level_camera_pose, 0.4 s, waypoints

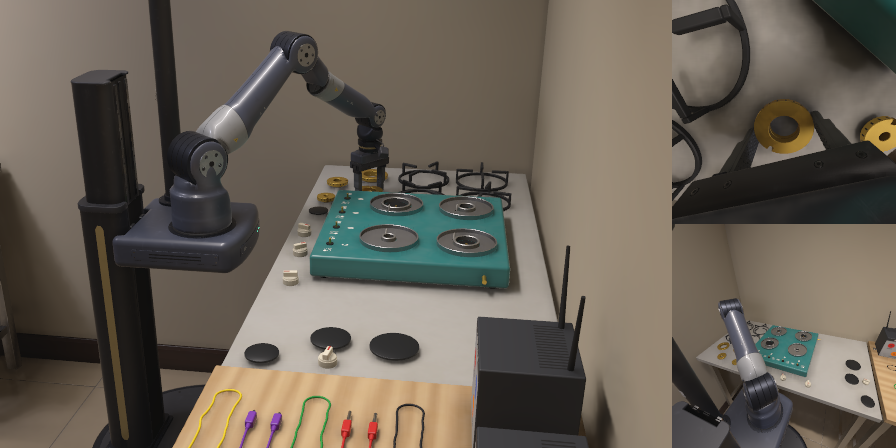R 95 791 2163, 0 100 0, -75 0 -66, 76. Base. Camera 1650, 0 38 92, 100 0 0
R524698791500600500425500434076 B500500500

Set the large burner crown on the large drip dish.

R535675767500600500439500421064
